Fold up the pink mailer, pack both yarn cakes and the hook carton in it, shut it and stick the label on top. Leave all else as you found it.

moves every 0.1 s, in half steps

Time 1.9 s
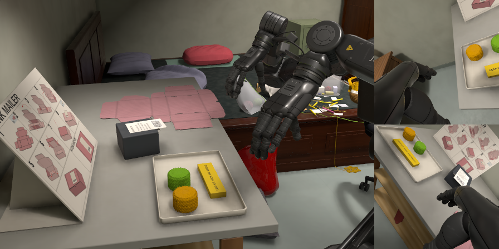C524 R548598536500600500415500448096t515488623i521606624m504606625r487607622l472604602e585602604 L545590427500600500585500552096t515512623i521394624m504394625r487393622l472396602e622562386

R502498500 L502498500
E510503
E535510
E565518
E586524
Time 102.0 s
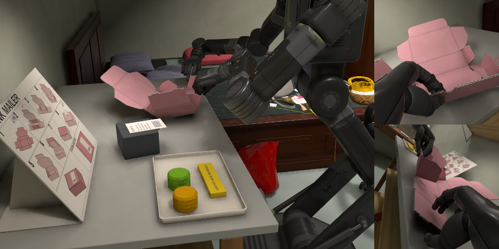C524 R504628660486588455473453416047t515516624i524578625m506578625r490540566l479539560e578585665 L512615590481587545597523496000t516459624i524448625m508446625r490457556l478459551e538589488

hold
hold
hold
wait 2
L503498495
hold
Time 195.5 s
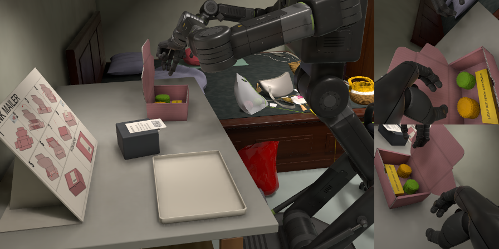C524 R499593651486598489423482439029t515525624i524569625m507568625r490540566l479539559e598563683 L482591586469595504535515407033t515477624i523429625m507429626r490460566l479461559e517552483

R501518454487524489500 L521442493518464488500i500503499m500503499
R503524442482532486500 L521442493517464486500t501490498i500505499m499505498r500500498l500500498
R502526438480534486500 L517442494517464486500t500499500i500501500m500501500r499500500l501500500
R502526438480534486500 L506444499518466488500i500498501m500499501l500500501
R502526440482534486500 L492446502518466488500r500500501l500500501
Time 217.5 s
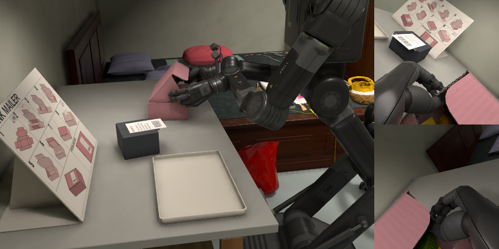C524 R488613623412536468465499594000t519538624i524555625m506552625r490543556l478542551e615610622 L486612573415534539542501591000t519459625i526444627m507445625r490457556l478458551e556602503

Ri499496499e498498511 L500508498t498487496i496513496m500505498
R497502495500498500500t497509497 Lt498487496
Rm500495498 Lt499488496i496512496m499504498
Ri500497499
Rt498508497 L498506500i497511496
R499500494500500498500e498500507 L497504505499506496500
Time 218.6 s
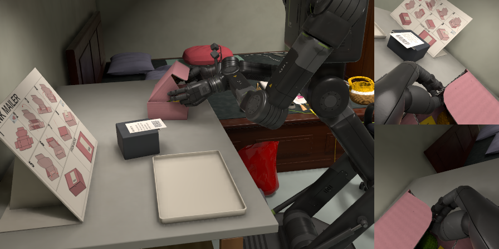C524 R489613623412536470468499595001t520538624i525556626m506552625r490543556l478542551e615610624 L485612575416535540543500590001t518459625i525443627m506445625r490457556l478458551e555602504

R499504496e500500502 L501508504
R498502499e501498504 L500506500
R499502502e499498506 L500506498
R499500502e500498508 L499506496
R498500500e499498506
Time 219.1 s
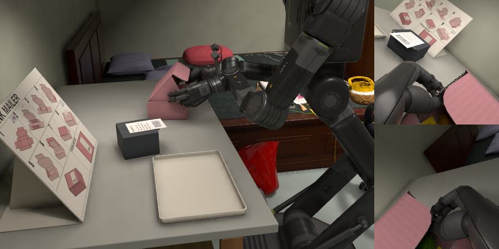C524 R489614624412536470468499595001t519538625i525556626m506552625r490543556l478542551e616610625 L485613574416535541544500590000t517459625i525443627m506445625r490457556l478458551e555602503

Rt500509497e499498504
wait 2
Rt500504499i499498500m500498499
R498500499t499500500i500499500m500499500
Rt500499500i500501500m500501500
Rt500498500i500502500m500502500
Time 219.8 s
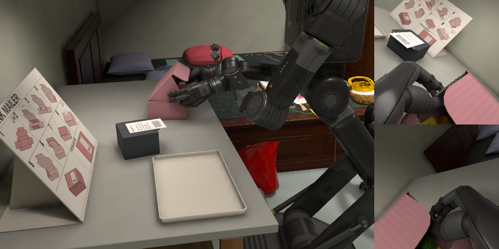C524 R489614624412536470467499595002t519537625i525556626m506552626r490543556l478542551e616609625 L485613574416535541544500590000t517459625i525443627m506445625r490457556l478458551e555602503

Rt500498500i500503500m500503500
Rt500497500i500503500m500503500
Rt498492500i500508499m500512500r500498503l500499503
Rt497491500i500512499m500516500r500499503
Ri499510498m500515499r500498506l501498506
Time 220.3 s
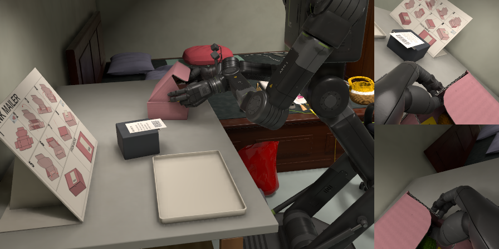C524 R489614624412536469467499594025t517528625i524568625m506567625r490542559l478541553e616609625 L486613574416535541544500590000t517459625i525444627m506445625r490457556l478458551e555602503

Rt498497500i499504500m500506500r500499504l500499504
Ri500498500m501499500l500500503
Rm501496501r500500502l500500502
Rm500497500r500500502
R500498500t499500500r500500502l501500502
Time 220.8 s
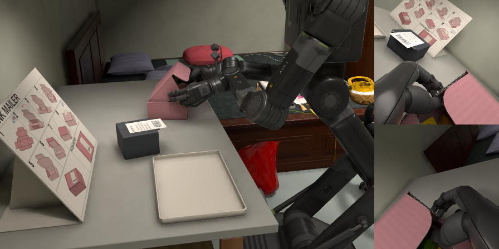C524 R489614624412536470467499594026t516526625i524568625m506568625r490541564l478540558e616609625 L486613574416535541544500590000t517459625i525444627m506445625r490457556l478458551e555602503

Rr500500502l501500503
R498500500
R520496499r500499501l500499501
R563488497
R578478508502498493500t500495499i500505500m500505500e575472531
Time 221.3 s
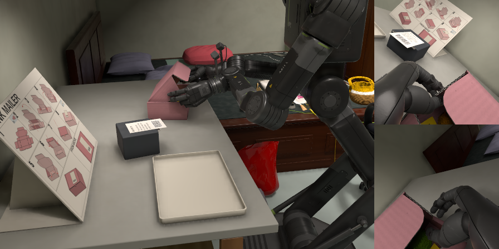C524 R497612624412537469467500594027t515526625i524568625m506568625r490540566l479539560e621608625 L485613574416535541544500590000t517459625i525444627m506445625r490457556l478458551e555602503

R556470526508492484500e538460590
R524468540513484476500t500496500
R509468545514480472500
R507468546513480470500
R510466543513482470500
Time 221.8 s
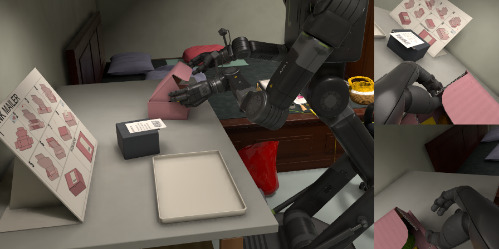C524 R503606633425555464456499590036t515521624i524573625m506573625r490540566l479539560e624595653 L486613574416535541544500590000t517459625i525444627m506445625r490457556l478458551e555602503

R507470531517480475500t500494500i500505500m500505500
R497474513523476486500t500489500i500511500m500511500
R489480498528472497500t500485500i500514500m500514500
R488480493529470501500
R488482493529470501500e482446545
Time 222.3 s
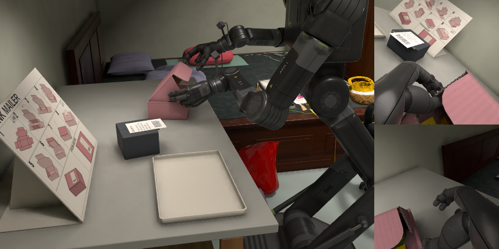C524 R504600637440571462436485575066t515506625i524587625m506587625r490540566l479539560e619580671 L486613574416535541544500590000t517459625i525444627m506445625r490457556l478458551e555602503

R488480493529472501500m500502500e478444544
R487482491529472501500e477444540
R487480491527470502500e476442537 L498504500
R487480491529470501500e475442535
R488482493529470501500e475438533
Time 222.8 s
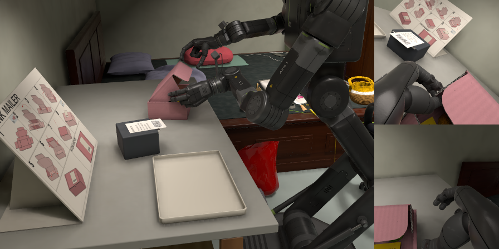C524 R502597635447578466421470554068t515505625i524588625m506588625r490540566l479539560e613566680 L486613574416535541544500590000t517459625i525444627m506445625r490457556l478458551e555602503

R487480491530470503500e472436529
R489482490527470502500
R489482490529470501500
R489482490529472501500
R487480491529472501500
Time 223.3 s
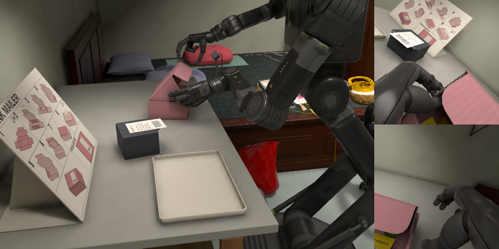C524 R499592634455586475411459520068t515505625i524588625m506588625r490540566l479539560e606549687 L486613574416535541544500590000t517459625i525444627m506445625r490457556l478458551e555602503

R489480490527472502500
R489480490529470501500
R489482490529470501500
R487480491529470501500
R487480491527470502500
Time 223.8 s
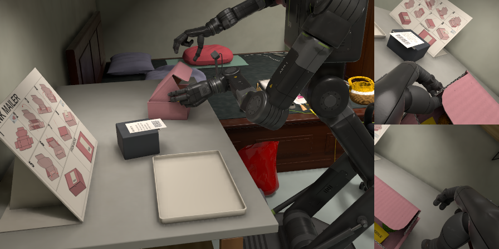C524 R497588632459590486411457487068t515505625i524588625m506588625r490540566l479539560e599536689 L486613574416535541544500590000t517459625i525444627m506445625r490457556l478458551e555602503

R484484485521482495500
R481492472508498482500
R478500452497510470500e443632468
R474500444492514465500e420618457
R474500442491516463500
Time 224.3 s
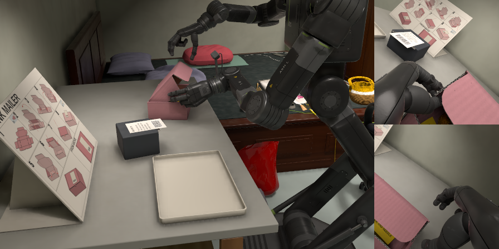C524 R494587625474596488405473486068t515505625i524588625m506588625r490540566l479539560e589558684 L486613574416535541544500590000t517459625i525444627m506445625r490457556l478458551e555602503

R473498447491518463500
R475500448491518463500
R475500448491518463500
R475500448493518463500
R473500449493518463500
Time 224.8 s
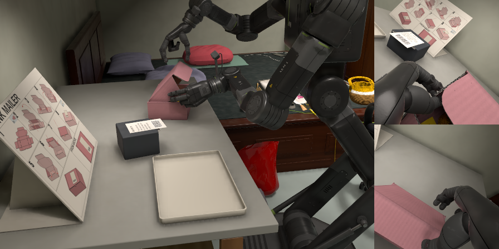C524 R488588611506598481400507503068t515505625i524588625m506588625r490540566l479539560e565570670 L486613574416535541544500590000t517459625i525444627m506445625r490457556l478458551e556602503

R480500458495516468500
R490500474498510482500
R498498490499504494500
hold
R500498500
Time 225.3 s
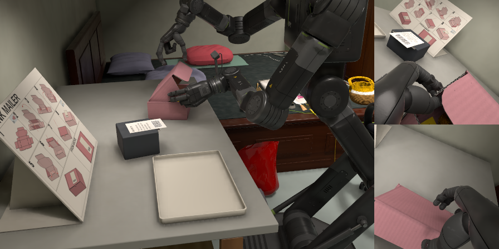C524 R486588607516596478402518509068t515505625i524588625m506588625r490540566l479539560e555571663 L486613574416535541544500590000t517459625i525444627m506445625r490457556l478458551e556602503

Rt500501500i499497500m500498500
R505510495t500504500i499495500m500495500 Lt501488496i497511496m500503499
R511524493500502500500i500496500
R516534490t500504500
R516534490500504500500t500505500i500496500m500498500l500500499
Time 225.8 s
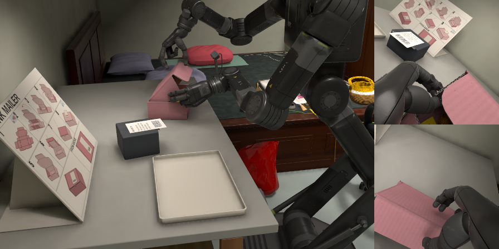C524 R488593606516596478402518510059t515509625i524583625m506583625r490540566l479539560e557573663 L486613574416535541544500590000t517459625i525444627m507445625r490457556l478458551e556602503

R512524491501502506500t500500499i500498500
R505514497501500514500t500504500i500494500m500494500
R501506498502500518500t500509500i500490500m500489500
R502504500501500520500t500512500i500489500m500488500
R501504498501500520500t500499500i500495500m500502500
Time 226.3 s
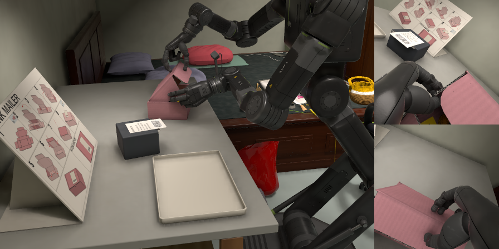C524 R489596605505598479401507511043t515516625i524572625m506576626r490540566l478539559e563575665 L486613574416535541544500590000t517459625i525444627m507445625r490457556l478458551e556602503

R501506498503500520500t500502500m500497499
R501504498503500520500t500506499i500499500m500496499r500500499l501501499
R501506498503500520500m500494499r500501498
R500506498501500522500t500507499i500497500m500496499l500501498
R500506498501500522500t500507499i500497499m500496499
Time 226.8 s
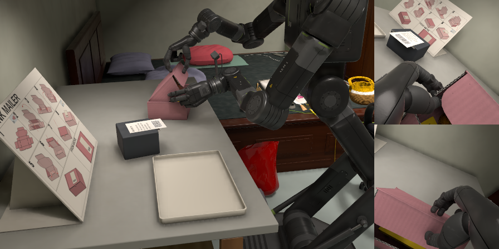C524 R488597605486597481401488510035t515520624i524569625m506571625r490541564l479540558e570578667 L486613574416535542545500590000t517459625i525444627m507445625r490457556l478458551e555602503

R500504498501500514500r500500499l500500499
Rt500506500i500498500m500497500
Rm500497500
Ri499498500m500496500
Rt501506499i499497499m500495499
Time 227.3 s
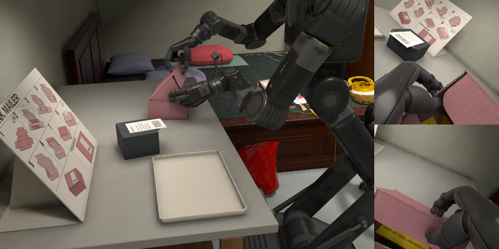C524 R488597605481596481402483510031t515522624i523567625m506569625r490541563l479540557e572578668 L486613574416536542545500590000t517459625i525444627m507445625r490457556l478458551e555602503

Ri500496500r500500499
Ri500497500l500500499 Lt501492498i499506498m500502499
Rt500506499 L500502498t500499500i500501500m500501500
Rr500500499 Lt500501500i500499500m500499500
Rr500501498l500500499 Lt500501500i499499500m500498500
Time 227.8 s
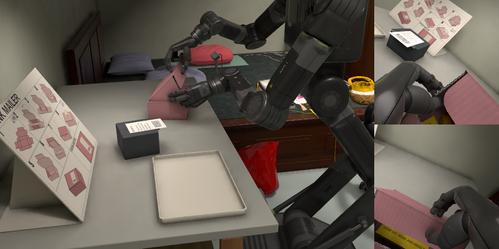C524 R488597605481596481402483510030t515523624i523566625m506569625r490541562l478540556e572578668 L486614574417536542545500589003t518461625i525442627m507444626r490457556l478458551e556602502

Rl500500498 Lt500502500i499498500m500498500
Rr499501498 Lt500502500i499498500m500497500
Rr499501498l501501498 Lt499507500i499493499m500493500r500501502l500501502
Ri500499500 Lt498510499i500488499m500490499r500503504l500501503
Rt500505499m500497500 Li500493498m500493499r500502506l501503504
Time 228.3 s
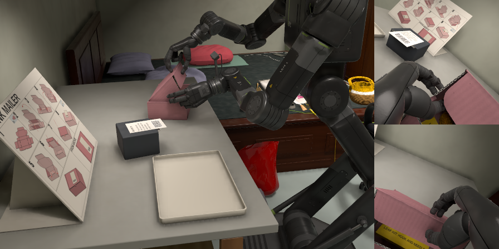C524 R488597605481596481402483510030t515523624i524566625m506569625r490542559l479541553e572578668 L486614574417536542545500589020t516469625i524433626m507435625r490459559l478459553e556602502

Li500498499m500497500r500501503l501501505
Rt500504500m500498500 Lt499502500r500500502
Rt500503500 L500498498i500501500r500500502l500500503
R500502498t500502500i500500499r500499501l500499501 Li500501500
Ri500501500m500499500r500499502l500499502 L499498496r500500502l500500502
